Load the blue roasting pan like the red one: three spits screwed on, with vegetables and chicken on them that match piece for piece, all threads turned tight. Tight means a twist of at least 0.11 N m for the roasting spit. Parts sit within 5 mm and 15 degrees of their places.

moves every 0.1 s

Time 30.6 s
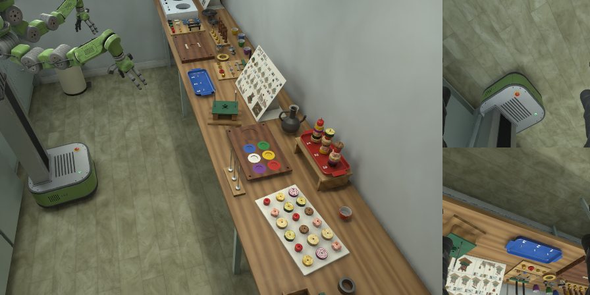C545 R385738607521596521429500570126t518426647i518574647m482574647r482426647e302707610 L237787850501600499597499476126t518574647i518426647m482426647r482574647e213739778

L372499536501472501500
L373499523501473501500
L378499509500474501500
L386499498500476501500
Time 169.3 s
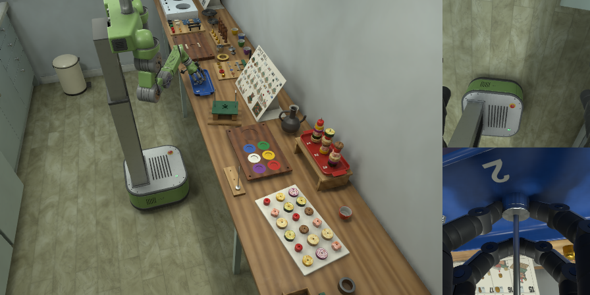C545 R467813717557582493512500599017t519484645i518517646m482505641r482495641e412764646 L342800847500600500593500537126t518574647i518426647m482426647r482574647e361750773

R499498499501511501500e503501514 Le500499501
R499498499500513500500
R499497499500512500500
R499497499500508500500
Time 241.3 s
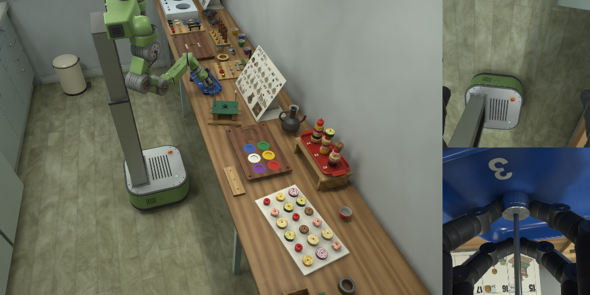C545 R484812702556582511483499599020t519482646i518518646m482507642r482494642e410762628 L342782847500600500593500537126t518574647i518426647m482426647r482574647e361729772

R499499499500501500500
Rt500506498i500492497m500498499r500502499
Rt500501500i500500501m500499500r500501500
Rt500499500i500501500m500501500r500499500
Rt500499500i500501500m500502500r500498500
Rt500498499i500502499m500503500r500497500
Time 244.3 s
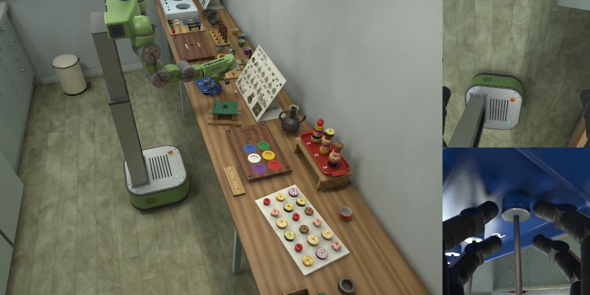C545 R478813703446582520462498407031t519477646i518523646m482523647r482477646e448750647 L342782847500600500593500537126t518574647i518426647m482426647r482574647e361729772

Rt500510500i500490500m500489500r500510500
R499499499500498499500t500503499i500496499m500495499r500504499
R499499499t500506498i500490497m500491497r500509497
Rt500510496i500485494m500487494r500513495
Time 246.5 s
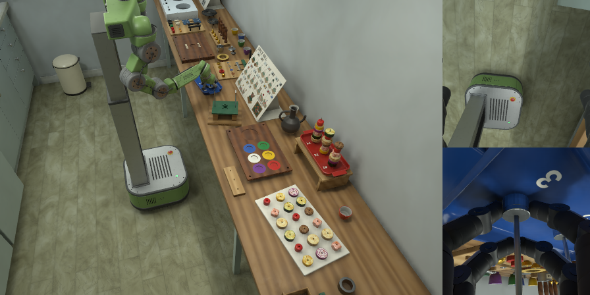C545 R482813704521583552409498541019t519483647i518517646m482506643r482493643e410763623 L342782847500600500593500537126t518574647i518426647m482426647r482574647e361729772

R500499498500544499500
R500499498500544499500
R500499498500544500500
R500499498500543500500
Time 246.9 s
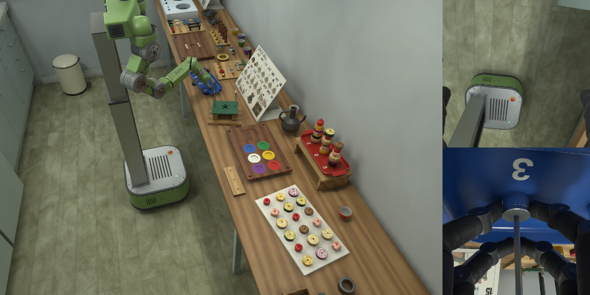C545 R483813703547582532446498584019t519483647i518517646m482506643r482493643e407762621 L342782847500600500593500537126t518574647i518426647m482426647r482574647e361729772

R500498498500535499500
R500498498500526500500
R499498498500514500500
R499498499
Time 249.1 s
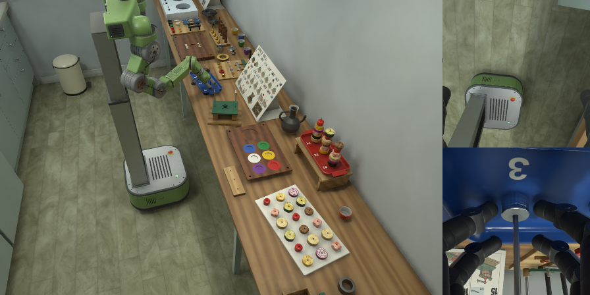C545 R483813703545583533443498582031t519477647i518523647m482523647r482477646e407762621 L342782847500600500593500537126t518574647i518426647m482426647r482574647e361729772

R499500500501456499500
R499500500500456499500
R498499501500456500500
R498499500500456500500
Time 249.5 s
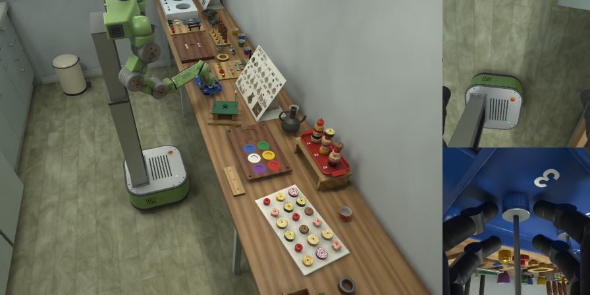C545 R481813704517582554405498531031t519477647i518523647m482523647r482477646e410762623 L341782847500600500593500537126t518574647i518426647m482426647r482574647e361729772

R498499500500456500500
R498499499500456500500
R498499499500456500500
R498499499500456501500
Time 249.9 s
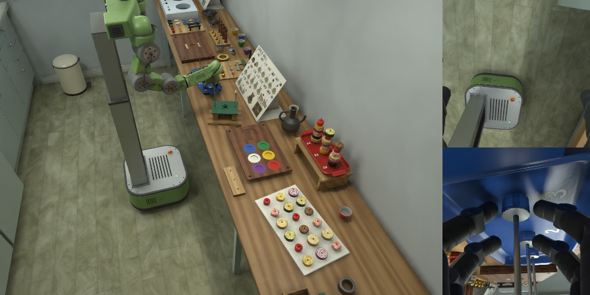C545 R480813704480582553406499466031t519477647i518523647m482523647r482477646e426760631 L342782847500600500593500537126t518574647i518426647m482426647r482574647e361729772

R498499498500456501500
R498499498500456500500
R498499498500459499500
R498499498500466500500
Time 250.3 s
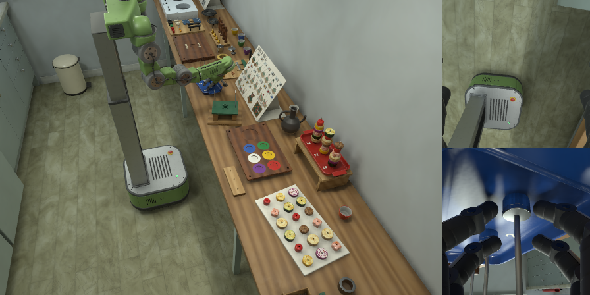C545 R478813703451582530445499416031t519477647i518523647m482523647r482477646e444753643 L342782847500600500593500537126t518574647i518426647m482426647r482574647e361729772

R498498498500475500500t500503500i500497500m500497500r500502500
R499498498500487499500t500508500i500491500m500491500r500508500
Rt500501500i500497500m500498500r500501500
R499500498t500504498i500492497m500493497r500507498
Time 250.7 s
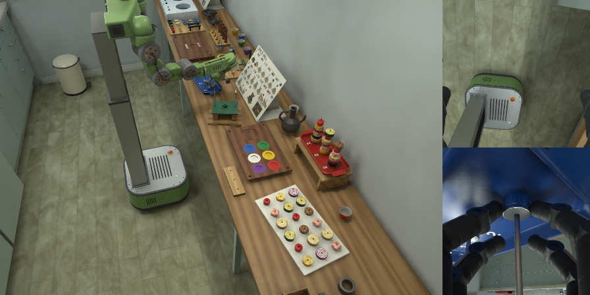C545 R478813703446582518467499406023t519481647i518520647m482518647r482481646e449749648 L342782847500600500593500537126t518574647i518426647m482426647r482574647e361729772

Rt500508497i500487495m500489495r500511496
Rt500511496i500484493m500486494r500514494
Ri500486494r500510496
Rt500511496i500484494m500493498r500506498
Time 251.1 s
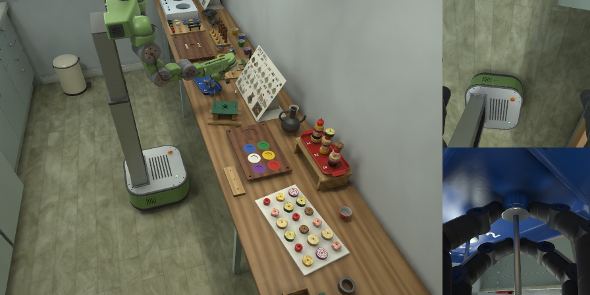C545 R478813703446582518466499406019t519482646i518517646m482506641r482493641e449750648 L342782847500600500593500537126t518574647i518426647m482426647r482574647e361729772

R500498499500500500500
Rm500496499
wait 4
R500499498
hold
hold
R500499499500509500500
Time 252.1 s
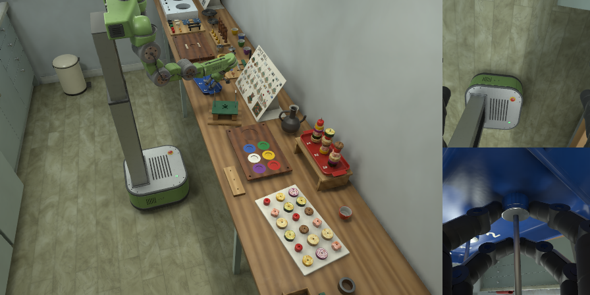C545 R478813703446582518466498406019t519483646i518517646m482506642r482493642e449750648 L342782847500600500593500537126t518574647i518426647m482426647r482574647e361729772

R501499499500520500500
R501499499500531500500
R501499499500539500500
R501499500500543500500
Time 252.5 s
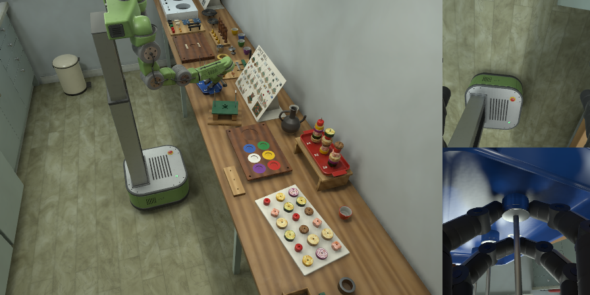C545 R479813704458582539430498428019t519483646i518517646m482506642r482493642e439755639 L342782847500600500593500537126t518574647i518426647m482426647r482574647e361729772

R501499500500544500500
R502499499500544500500
R502499499500544500500
R501499499500543499500
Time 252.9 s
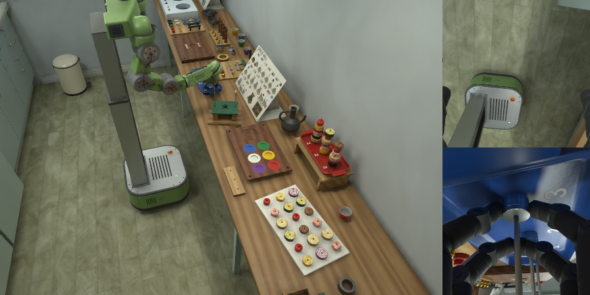C545 R480813704490582556401498486019t519483646i518517646m482506642r482493642e421761628 L342782847500600500593500537126t518574647i518426647m482426647r482574647e361729772

R502499498500544499500
R502499498501544500500
R501499498501544500500
R501499497500543499500
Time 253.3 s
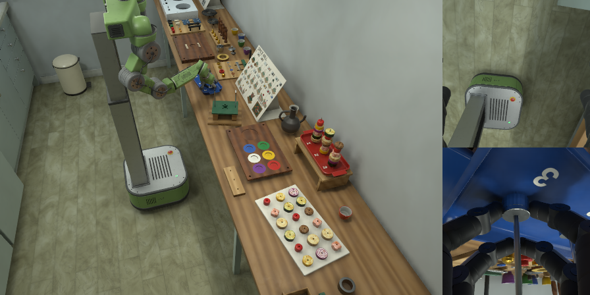C545 R482813704527582550413498550019t519483646i518517646m482506642r482493642e408762621 L341782847500600500593500537126t518574647i518426647m482426647r482574647e361729772

R501499497500543499500
R501499497500544500500
R501499497500543500500
R501498497500535500500
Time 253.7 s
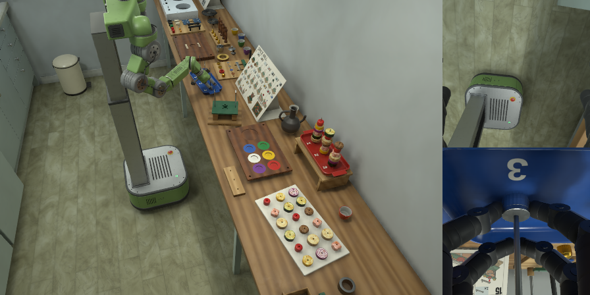C545 R483813703552582524460498592019t519483646i518517646m482506642r482493642e408761623 L342782847500600500593500537126t518574647i518426647m482426647r482574647e361729772

R500498498500525500500
R500498498500514500500
hold
hold
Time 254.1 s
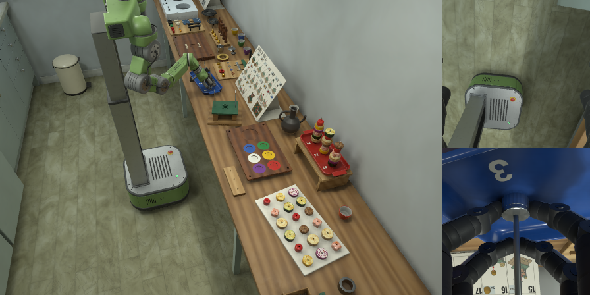C545 R484813702556582511483499599019t519483646i518517646m482506642r482493642e410760628 L342782847500600500593500537126t518574647i518426647m482426647r482574647e361729772

hold
Rt500505498i500492497m500498499r500502499
Rt500499500i500499500m500499500r500501500
Ri500501500m500501500r500499500
Rt500499500i500501500m500502500r500498500
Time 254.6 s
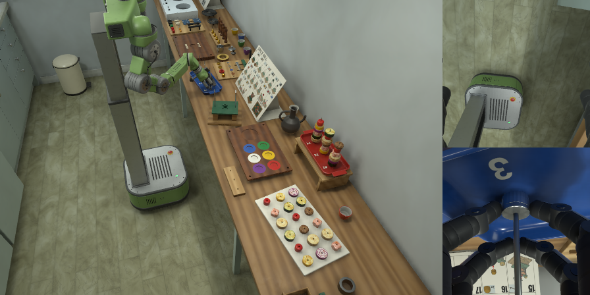C545 R484812702556582511483498598023t519481646i518519647m482507642r482492642e410760628 L342782847500600500593500537126t518574647i518426647m482426647r482574647e361729772

Rt500499500i500502500m500503500r500497500
Rt500498500i500502500m500503500r500497500
Rt500497499i500503499m500504500r500496500
Rt500498500i500502500m500507502r500494502
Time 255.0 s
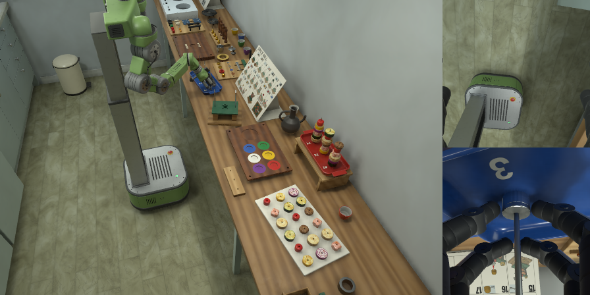C545 R484812702556582511483498598028t519478646i518522646m482510642r482488642e410760628 L342782847500600500593500537126t518574647i518426647m482426647r482574647e361729772

Rm500510503r500492503
Rt500499500m500510503r500492503
R500500499500496500500t500499500i500501500m500507502r500493502
R500500499500487500500m500505502
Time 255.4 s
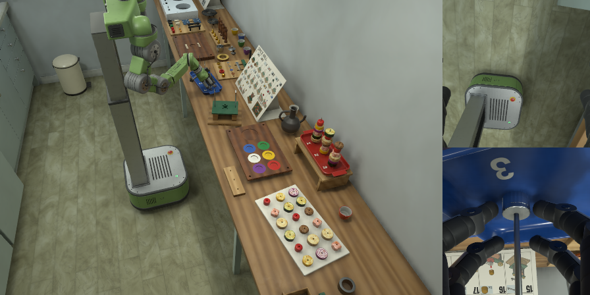C545 R484813702555582514478499598031t519477646i518523647m482521646r482479646e410760627 L342782847500600500593500537126t518574647i518426647m482426647r482574647e361729772

R499500500500476500500r500497501
R499499500501466500500
R499499500501460500500
R499499500500458500500
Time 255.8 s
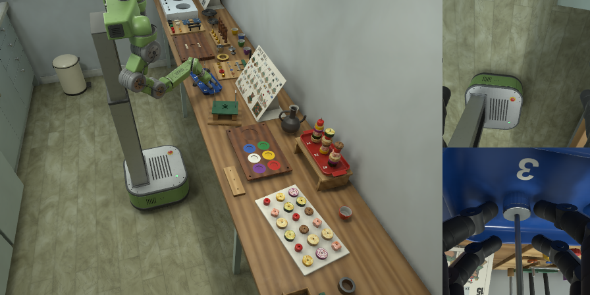C545 R483813703541582539433498574031t519477646i518524647m482523647r482477646e407761621 L342782846500600500593500537126t518574647i518426647m482426647r482574647e361729772

R498500500500458500500
R498500501500458499500
R499499501500458499500
R499499500500458500500
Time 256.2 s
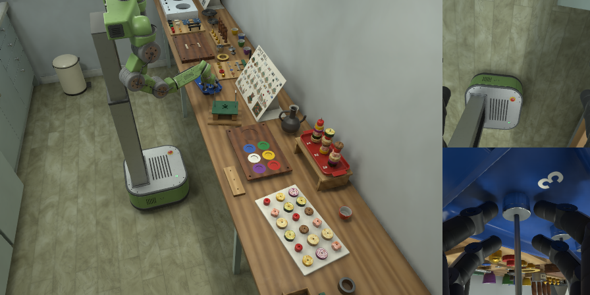C545 R481813704511582556402499521031t519477646i518524647m482523647r482477646e411762623 L341782847500600500593500537126t518574647i518426647m482426647r482574647e361729772

R498500499501457501500
R498499499501457501500
R498499499500458500500
R498499499500458500500
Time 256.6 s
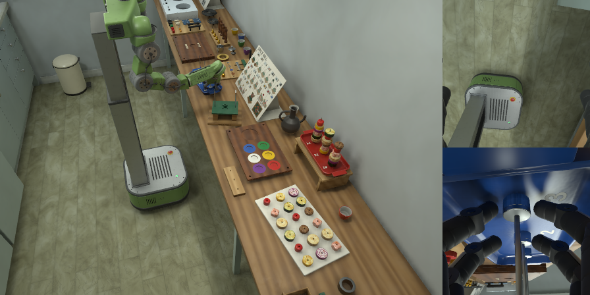C545 R480813704475582552409498459031t519477646i518524647m482523647r482477646e427759631 L342782847500600500593500537126t518574647i518426647m482426647r482574647e361729772

R497499498500458500500
R498499498500458500500
R498499498500463500500
R499499498499472499500t499500501
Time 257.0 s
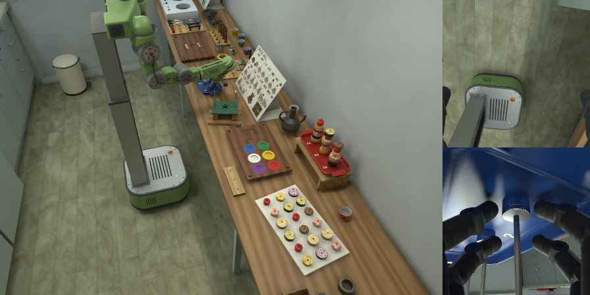C545 R478813703451582530446498416031t519477646i518524647m482523647r482477646e443753642 L342782847500600500593500537126t518574647i518426647m482426647r482574647e361729772

R499498498499482499500t499504500i500495500m500494500r500505500
R498498498500492500500t500510500i500489500m500490500r500510500
R499499498t500503499i500496499m500495499r500504499
Rt500505498i500491497m500492497r500508497
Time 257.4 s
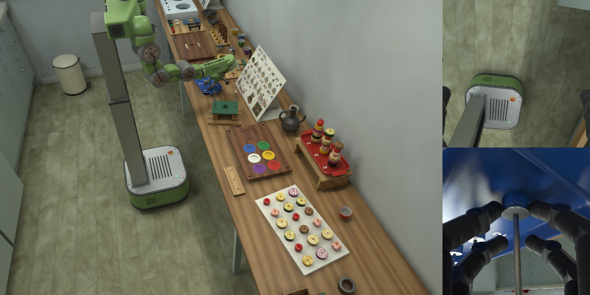C545 R478812703448582524457498410022t518481647i518519647m482516647r482484646e447750646 L342782847500600500593500537126t518574647i518426647m482426647r482574647e361729772

Rt500509496i500486494m500488494r500512495
Rt500511496i500486494m500488495r500512495
Ri500488496m500493498r500507498
Rt500507498i500493498m500502501r500498501
Rt500505499i500495499m500504502r500496502
hold
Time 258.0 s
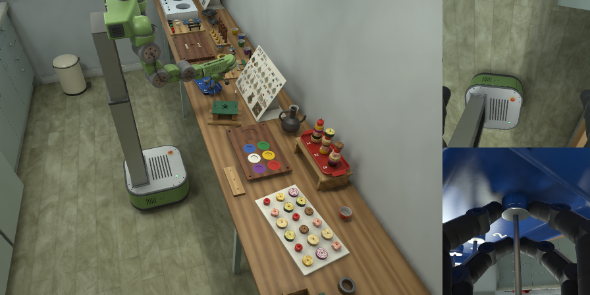C545 R478813703448582524456498410021t518482646i518518646m482507643r482492643e447750646 L342782847500600500593500537126t518574647i518426647m482426647r482574647e361729772

Ri500494498
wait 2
R499501499
hold
Rt500506498i500493498r500501500
Rt500507497i500491497m500498499r500502499
Rt500508497i500489496m500496498r500504498
R499500499500501500500t500510497i500487496m500494498r500506498
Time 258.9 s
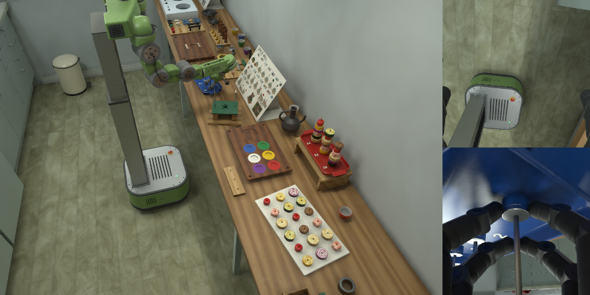C545 R478813703448582524456498410020t518482646i518518646m482507643r482492643e447751646 L342782847500600500593500537126t518574647i518426647m482426647r482574647e361729772

R499500499500508500500t500511496i500485495m500494498r500506498
R499500499500517500500i500484495m500495498r500505498
R500500499500527500500
R500500500500535500500
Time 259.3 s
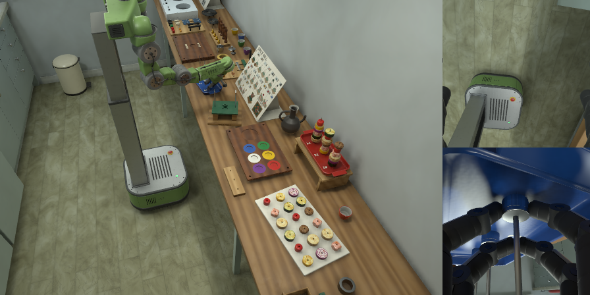C545 R479813703457582538431498427019t518482646i518517646m482506643r482493643e441754641 L342782847500600500593500537126t518574647i518426647m482426647r482574647e361729772

R500499500501539500500
R500499500501540500500
R501500500500539500500
R501500500500539500500
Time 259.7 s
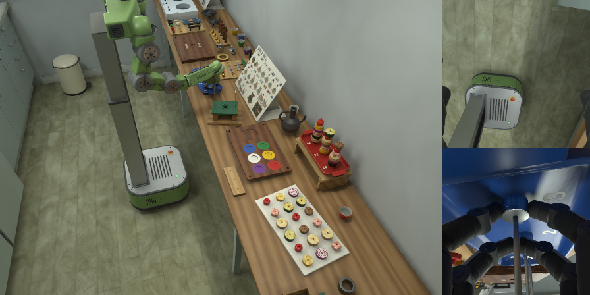C545 R480813704486582555403498478019t518482646i518517646m482506643r482493643e425760631 L342782847500600500593500537126t518574647i518426647m482426647r482574647e361729772

R501499500501539499500
R501500499501539499500
R501500499501539500500
R501499499500537500500
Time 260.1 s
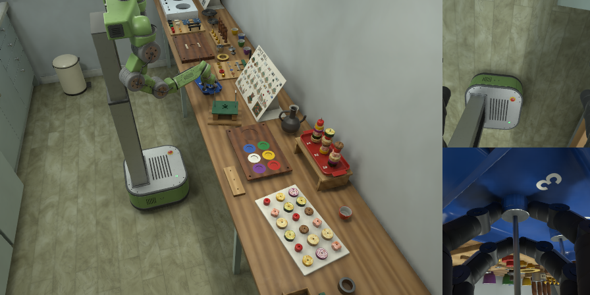C545 R481813704519582554407498535019t518482646i518517646m482506643r482493643e411762623 L341782847500600500593500537126t518574647i518426647m482426647r482574647e361729772

R501499499500531500500 L500499499
R501499499501522500500
R500499499501512499500t500510496i500489496m500498499r500502499
R500499499t500507498i500494498m500503501r500497501
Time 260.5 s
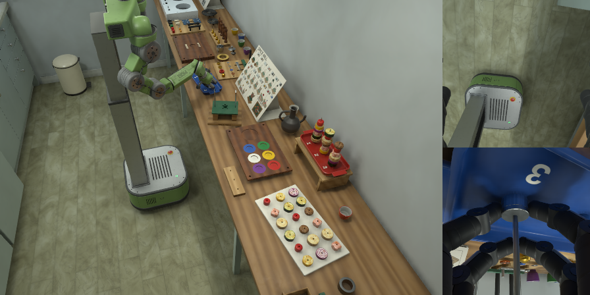C545 R482813704533582547420499560020t518482646i518517646m482506643r482493643e407762620 L342782847500600500593500537126t518574647i518426647m482426647r482574647e361729773

Rt500505498i500495499m500504502r500496502
hold
R500499499500501500500i500494498
R500500499500509501500m500501500r500499500
